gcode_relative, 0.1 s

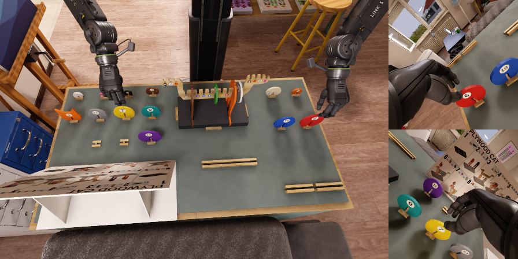R 521 -312 130, 10 2 -99, 98 18 11, 15, tips 13 25 105, 20 53 105, 5 53 105, -8 34 55, -18 32 50. L 539 360 118, 12 1 -99, -99 -8 -12, 15, tips 13 -25 105, 20 -53 105, 6 -53 105, -8 -33 55, -18 -33 50. Base. Camera 931 -64 710, -46 0 -89, -3 100 1

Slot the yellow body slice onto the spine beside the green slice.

T1 G91 G1 X0.0 Y-3.5 Z-4.6 A-0.1 B0.0 C-1.1 S15.0
T2 G91 G1 X0.0 Y0.0 Z0.0 A0.0 B0.0 C0.0 S15.5
